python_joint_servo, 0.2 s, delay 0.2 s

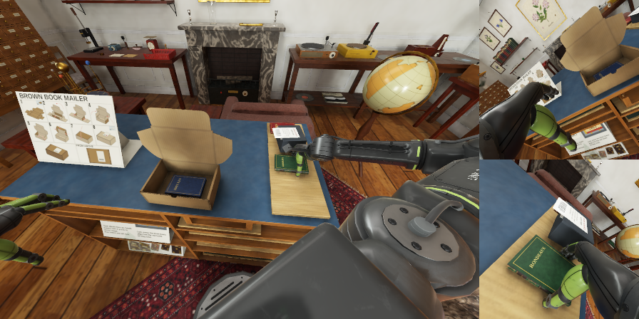R joints 84 100 -110 121 35 -53 82, 352 -492 868, 2 0 -100, 80 -59 2, 96, tips 15 -8 123, 21 103 125, 4 104 125, -13 105 122, -28 103 103. L joints 10 54 10 135 67 -72 7, 411 250 1032, 30 -16 -94, -81 49 -34, 96, tips 15 12 123, 21 -106 124, 4 -106 126, -13 -107 121, -28 -104 102. Torso joints 417. Base. Head -31 47. Camera 84 -38 1391, 58 -36 -73, -52 -85 0
right.servo_j([1.460, 1.737, -1.922, 2.109, 0.618, -0.933, 1.428])
right.gripper.move(0.096)
right.move_thumb(0.015, -0.008, 0.123)
right.move_index(0.021, 0.103, 0.125)
right.move_middle(0.004, 0.104, 0.125)
right.move_ring(-0.013, 0.105, 0.122)
right.move_little(-0.028, 0.103, 0.103)
left.servo_j([0.166, 0.944, 0.169, 2.362, 1.168, -1.263, 0.125])
left.gripper.move(0.096)
left.move_thumb(0.015, 0.012, 0.123)
left.move_index(0.021, -0.106, 0.124)
left.move_middle(0.004, -0.106, 0.126)
left.move_ring(-0.013, -0.107, 0.121)
left.move_little(-0.028, -0.104, 0.102)
torso.move(0.417)
base.move(0.000, 0.000, 0.000)
head.move(-0.549, 0.819)

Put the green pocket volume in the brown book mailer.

right.servo_j([1.461, 1.720, -1.921, 2.111, 0.617, -0.979, 1.478])
right.gripper.move(0.073)
right.move_thumb(0.015, -0.004, 0.124)
right.move_index(0.021, 0.100, 0.125)
right.move_middle(0.004, 0.094, 0.125)
right.move_ring(-0.013, 0.098, 0.122)
right.move_little(-0.028, 0.099, 0.106)
left.servo_j([0.167, 0.944, 0.168, 2.362, 1.167, -1.263, 0.126])
left.move_thumb(0.015, 0.011, 0.123)
left.move_index(0.021, -0.106, 0.125)
